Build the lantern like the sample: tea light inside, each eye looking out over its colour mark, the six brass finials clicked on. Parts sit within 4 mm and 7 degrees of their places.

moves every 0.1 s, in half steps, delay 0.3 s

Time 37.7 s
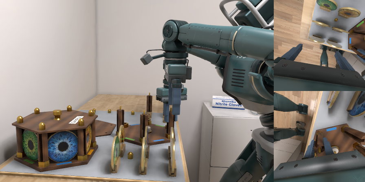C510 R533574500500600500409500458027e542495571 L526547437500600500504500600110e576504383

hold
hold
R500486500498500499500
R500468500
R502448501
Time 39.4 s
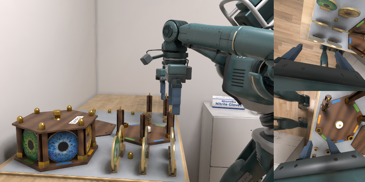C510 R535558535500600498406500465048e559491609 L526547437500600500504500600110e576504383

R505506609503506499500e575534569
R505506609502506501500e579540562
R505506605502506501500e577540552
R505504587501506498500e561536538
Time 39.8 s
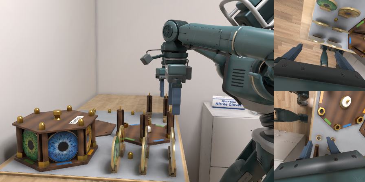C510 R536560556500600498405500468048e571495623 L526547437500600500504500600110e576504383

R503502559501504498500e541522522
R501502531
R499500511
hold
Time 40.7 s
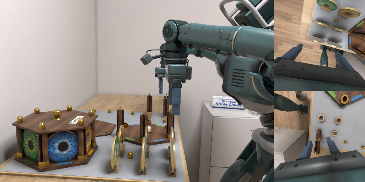C510 R537561582500600499404500473048e590505636 L526547437500600500504500600110e576504383

R500530500502502501500
R502540501
R503544499
R501546498
R500544500
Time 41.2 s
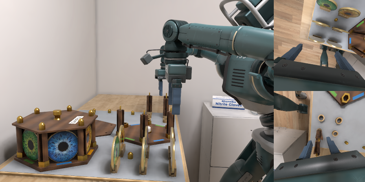C510 R537565582500600500403500474048e589507636 L526547437500600500504500600110e576504383

R500536500
R500526500
R500512500
hold
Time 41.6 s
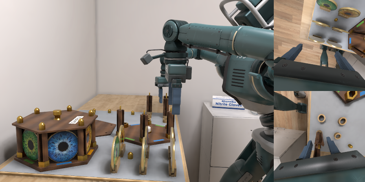C510 R537575582500600500403500474048e588509636 L526547437500600500504500600110e576504383

R500500500
R500500500500500500460
R500500500500500500460
R500500500500500500460
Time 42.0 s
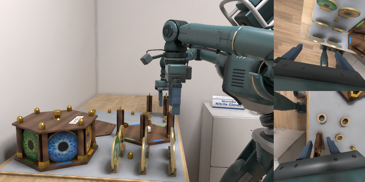C510 R537577582500600500403500474048e588510636 L526547437500600500504500600110e576504383

R500500500500500500466
hold
hold
hold
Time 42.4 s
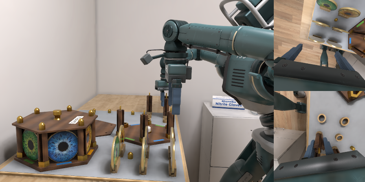C510 R537577582500600500403500474028e588510636 L526547437500600500504500600110e576504383

hold
R500484500
R496468498
R485458486500498500500
R468458469e463468480
R448470451500496500500e438458463
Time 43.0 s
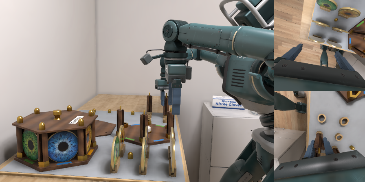C510 R537575582500600500403500474027e588510636 L526547437500600500504500600110e576504383

R433484437500494500500
R426490429500492500500
R424492428499492502500
R424492428499492502500
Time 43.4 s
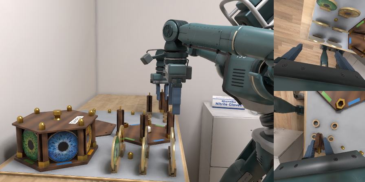C510 R529568574500600500404500472027e581504632 L526547437500600500504500600110e576504383

R424492428499492502500
R423492430499492502500
R425492431499494502500e441496420
R425492431499494502500e445500416
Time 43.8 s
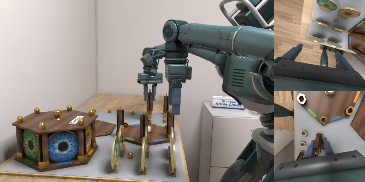C510 R513566558500600500406500466027e563499617 L526547437500600500504500600110e576504383

R426492431500494500500e451504412
R431496436500492500500
R438504444499494502500
R459518465499496502500
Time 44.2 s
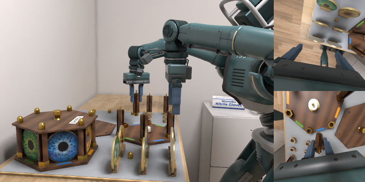C510 R497564543500600499408500462027e550499600 L526547437500600500504500600110e576504383

R482528487
R496520500
hold
hold
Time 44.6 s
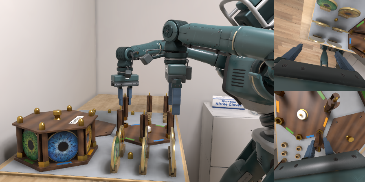C510 R486567532500600499409500458027e542503584 L526547437500600500504500600110e576504383

hold
R501502503500502500500
R500504504
R500508504498502499500
R499510502
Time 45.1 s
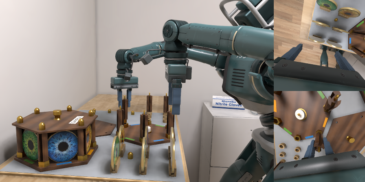C510 R486568533500600499409499458027e542504584 L526547437500600500504500600110e576504383

R500510500
R500510500
R502512501
R501512503
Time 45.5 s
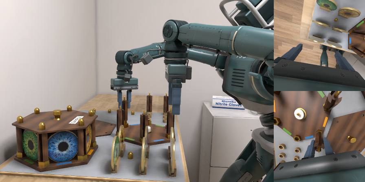C510 R486570533500600498409499459027e542505584 L526547437500600500504500600110e576504383

R499510502
R499510502
R499510502
R501510503
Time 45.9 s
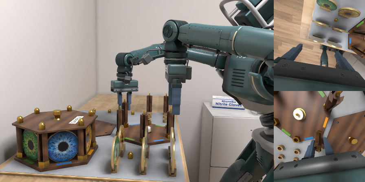C510 R486572533500600497409499459027e541506585 L526547437500600500504500600110e576504383

hold
hold
R500500500500500500500
hold
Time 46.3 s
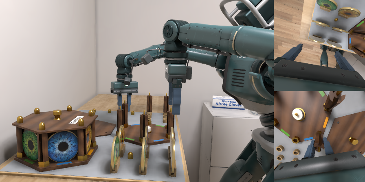C510 R486573533500600498409499459027e541506585 L526547437500600500504500600110e576504383

hold
hold
R500500500500500500510
R500500500500500500509
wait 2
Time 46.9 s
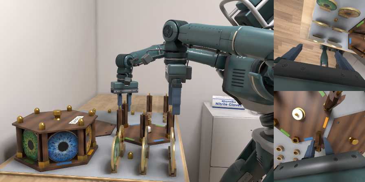C510 R486573533500600498409499459027e541506585 L526547437500600500504500600110e576504383

hold
R499490502
R499476502503500499500
R499456502
R500440500500500500512
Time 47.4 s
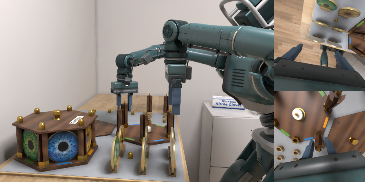C510 R486572533500600498409499459036e541506585 L526547437500600500504500600110e576504383

R506436512
R514444527
R525468554500498500500
R536490577
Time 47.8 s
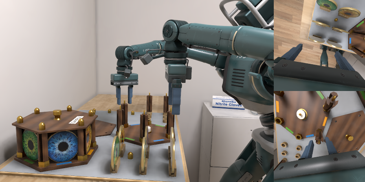C510 R486563533500600498409499459044e542502584 L526547437500600500504500600110e576504383

R542504593500498500500
R543506596e549496583
R544506594501498498500e554496577
R544506592
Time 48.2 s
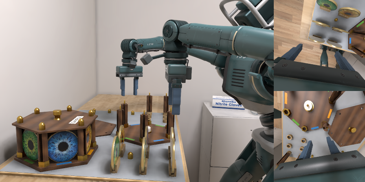C510 R492557546499600498409499458048e547498595 L526547437500600500504500600110e576504383

R544506594503498499500
R543506596
R543506596500496500500
R544504594
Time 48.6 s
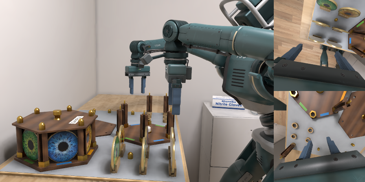C510 R501558567499600499410499457048e559498613 L526547437500600500504500600110e576504383

R543504591
R542504589503498499500e566516543
R532504571e551512529
R522504546e533510518
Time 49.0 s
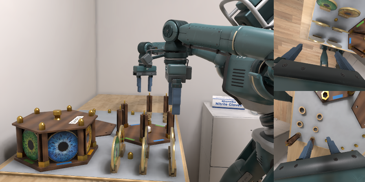C510 R511559590499600499411499455048e576504629 L526547437500600500504500600110e576504383

R511502523
R503500508 L500500500
hold
hold
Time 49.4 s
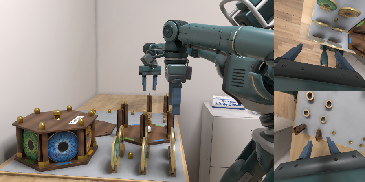C510 R516560601499600500411499454048e585506634 L526546437500600500504500600110e576504383

R500514500500496500500
R500528500500492500500
R500538500498492499500
R500544500498494499500
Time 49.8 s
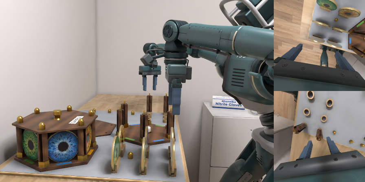C510 R516561601499600500411499453048e585506634 L526547437500600500504500600110e576504382

R500548500500496500500
R500546500
R500538500
R500530500
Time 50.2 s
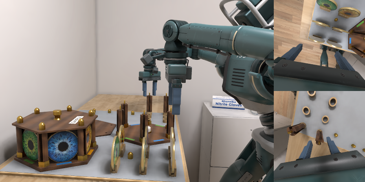C510 R516570601500600499414500449048e584509634 L526547437500600500504500600110e576504382

R501516498
hold
hold
R500500500500500500460
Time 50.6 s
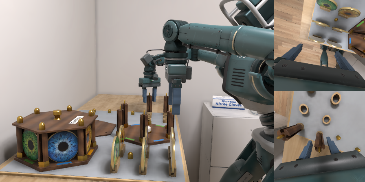C510 R516577601500600499414499449048e583511634 L526547437500600500504500600110e576504382

R500500500500500500460
R500500500500500500460
R500500500500500500466
hold
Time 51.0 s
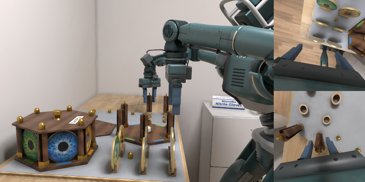C510 R516577601500600499414499449034e583511634 L526547437500600500504500600110e576504382

hold
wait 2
R500482500
R500466496
R505456476
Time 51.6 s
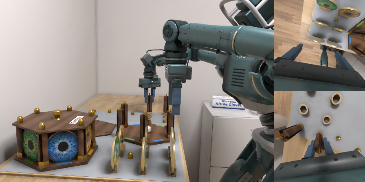C510 R516577601500600499414499449027e583511634 L526547437500600500504500600110e576504382

R513460451500502500500e493476492
R518472425500504500500
R524484403500504500500
R526490395500504500500
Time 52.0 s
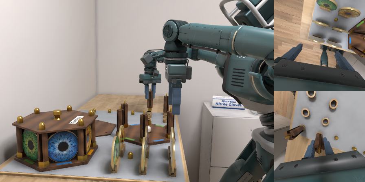C510 R517570598499600499414499449027e584510634 L526547437500600500504500600110e576504382

R526492395498504499500
R526492395498504499500e453474464
R526492395500504500500e448470455
R526492395500504500500e446470450
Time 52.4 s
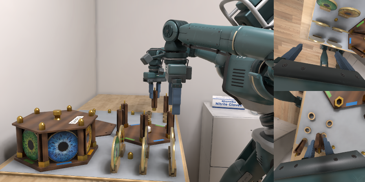C510 R522566577499600500412499452027e578505630 L526547437500600500504500600110e576504383

R526492395498504499500e445474443
R526492395498504499500e445476438
R526494395499504502500e447476430
R524496399499504502500e451478427
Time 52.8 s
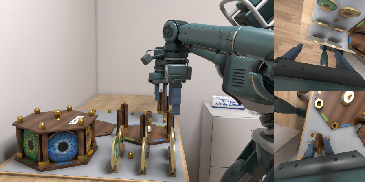C510 R529565552500600500411500455027e564498618 L526547437500600500504500600110e576504383

R523502411498504499500e458484431
R513516444
R505528476
R500522496
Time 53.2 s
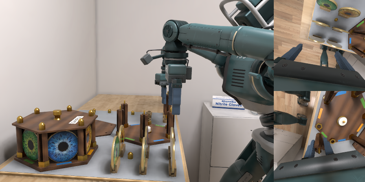C510 R534564533500600500410500457027e556494606 L526547437500600500504500600110e576504383

hold
hold
hold
R500502500
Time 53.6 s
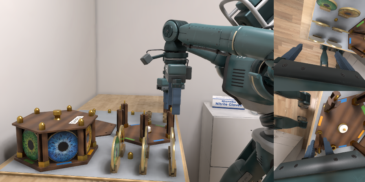C510 R535568528500600499409500458027e551494600 L526547437500600500504500600110e576504383

R500506500500502500500
R502508501
R501510503
R499510502
R500510500
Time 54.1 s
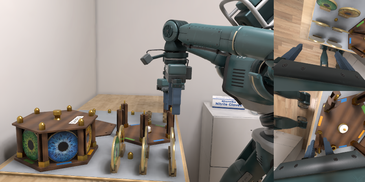C510 R536569528500600499409500459027e551495600 L526547437500600500504500600110e576504383

R500510500
R500510500
R500510500
R500508500
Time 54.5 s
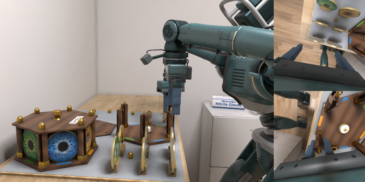C510 R535571528500600499409500459027e550496600 L526547437500600500504500600110e576504383

R500508500
R500510500
R500508500
hold
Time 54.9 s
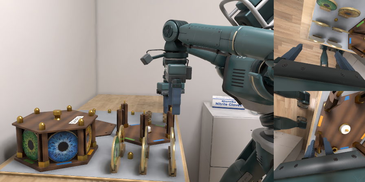C510 R535573528500600499409500459027e550497599 L526547437500600500504500600110e576504383

hold
R500502500500500500510
R500502500500500500509
hold
hold
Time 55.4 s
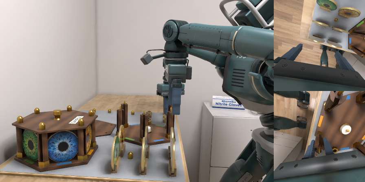C510 R535574528500600499409500459027e550497599 L526547437500600500504500600110e576504383

R500488500
R500472500
R500452500
R500434500
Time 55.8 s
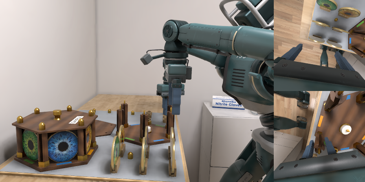C510 R535574528500600499409500459036e550497599 L526547437500600500504500600110e576504383

R500432513500504500512e524466514
R502446538502510501500
R506470567502518501500
R506490594500524500500
